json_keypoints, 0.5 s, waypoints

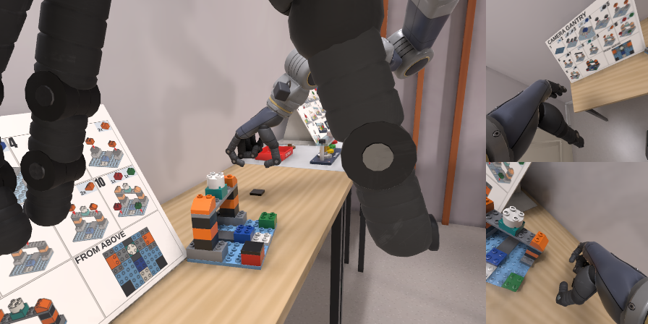R 437 -268 101, -1 0 -100, 99 -13 -1, 28, tips 16 17 107, 16 77 107, 6 44 74, -10 40 66, -21 39 59. L 349 310 260, 0 0 -100, -100 0 0, 96, tips 15 12 123, 21 -106 124, 4 -106 125, -13 -107 122, -28 -104 102. Base. Camera 313 394 296, 21 -94 -26, -98 -21 -5
{"right": {"points": [437.6, -267.4, 220.9, 412.7, -264.3, 101.1, 460.6, -270.8, 100.8], "thumb": [16.2, 16.8, 106.9], "index": [16.1, 76.6, 107.5], "middle": [6.4, 43.7, 74.1], "ring": [-9.5, 39.7, 66.0], "little": [-21.0, 39.4, 59.4]}, "left": {"points": [348.9, 310.1, 379.6, 290.7, 310.0, 259.7, 406.7, 309.9, 259.5], "thumb": [15.0, 12.0, 123.1], "index": [21.1, -105.7, 124.2], "middle": [4.0, -106.2, 125.3], "ring": [-12.6, -106.9, 121.5], "little": [-28.2, -104.4, 102.2]}, "base": [0.0, 0.0, 0.000]}

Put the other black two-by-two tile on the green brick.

{"right": {"points": [452.4, -377.1, 153.4, 428.4, -373.4, 33.4, 476.0, -381.3, 33.4], "thumb": [15.3, 17.1, 107.3], "index": [15.5, 76.4, 107.1], "middle": [6.4, 43.7, 74.2], "little": [-20.8, 39.4, 59.5]}, "left": {"points": [349.1, 309.8, 379.4, 290.9, 309.8, 259.6, 406.9, 309.8, 259.3]}, "base": [0.0, -0.1, 0.000]}
